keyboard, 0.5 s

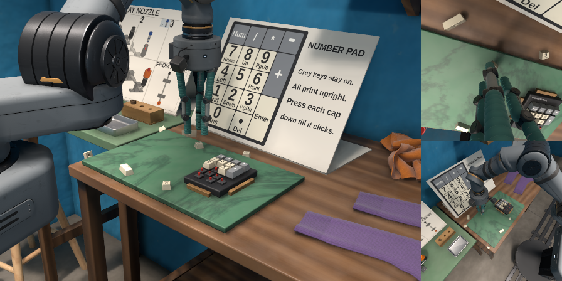R -28 355 962, -1 100 0, 94 1 33, 27. Camera 1197, 0 37 93, 100 -1 0

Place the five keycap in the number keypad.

> a3 f26 s2
